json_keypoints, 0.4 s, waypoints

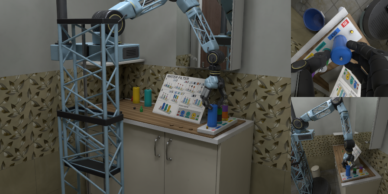R 522 -401 1026, 0 1 -100, -67 75 1, 49, tips 0 -33 175, 30 25 176, 0 39 178, -30 25 176. Base. Camera -1356 -1179 1493, 81 54 -20, 56 -83 0
{"arm": {"points": [522.2, -401.4, 1146.5, 544.8, -426.3, 1026.2, 498.8, -374.8, 1026.8], "thumb": [0.0, -33.3, 174.8], "index": [30.3, 24.8, 176.1], "middle": [0.0, 39.1, 178.3], "ring": [-30.3, 24.9, 176.3]}, "base": [0.0, 0.0, 0.000]}

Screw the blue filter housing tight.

{"arm": {"points": [522.3, -401.5, 1147.7, 545.9, -426.5, 1027.5, 497.8, -374.7, 1028.0], "thumb": [0.0, -34.3, 174.9], "index": [30.3, 25.9, 176.1], "middle": [0.0, 40.4, 178.5], "ring": [-30.3, 25.9, 176.2]}}
